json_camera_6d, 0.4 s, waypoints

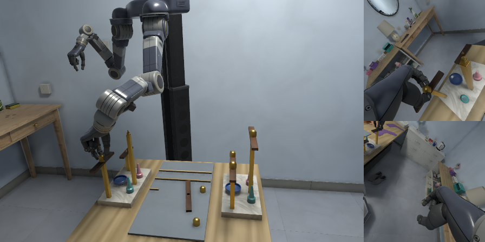R -608 -314 1548, 5 94 35, -46 33 -83, 15, tips 15 26 124, 15 68 125, 6 43 74, -10 41 66, -21 39 59. L -279 122 908, 5 94 34, 81 16 -56, 18, tips 16 -30 125, 24 -62 126, 6 -64 125, -10 -42 56, -22 -41 51. Base. Camera 605, -5 -94 -34
{"right": {"position": [-0.608, -0.314, 1.548], "rotation": [0.889, 0.116, -0.444, -0.455, 0.334, -0.825], "gripper": 0.015, "thumb": [0.015, 0.026, 0.124], "index": [0.015, 0.068, 0.125], "middle": [0.006, 0.043, 0.074], "ring": [-0.010, 0.041, 0.066], "little": [-0.021, 0.039, 0.059]}, "left": {"position": [-0.279, 0.122, 0.908], "rotation": [0.579, -0.309, 0.754, 0.813, 0.159, -0.560], "gripper": 0.018, "thumb": [0.016, -0.030, 0.125], "index": [0.024, -0.062, 0.126], "middle": [0.006, -0.064, 0.125], "ring": [-0.010, -0.042, 0.056], "little": [-0.022, -0.041, 0.051]}, "base": [0.000, 0.000, 0.000]}

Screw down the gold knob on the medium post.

{"right": {"position": [-0.607, -0.314, 1.548], "rotation": [0.889, 0.114, -0.444, -0.455, 0.334, -0.825], "gripper": 0.015, "thumb": [0.015, 0.026, 0.124], "index": [0.015, 0.068, 0.125], "middle": [0.006, 0.043, 0.075], "ring": [-0.010, 0.041, 0.065], "little": [-0.022, 0.039, 0.059]}, "left": {"position": [-0.279, 0.123, 0.908], "rotation": [0.151, -0.350, 0.925, 0.987, 0.002, -0.160], "gripper": 0.028, "thumb": [0.015, -0.026, 0.125], "index": [0.024, -0.069, 0.126], "middle": [0.006, -0.068, 0.125], "ring": [-0.010, -0.041, 0.058], "little": [-0.021, -0.040, 0.053]}, "base": [0.000, 0.000, 0.000]}
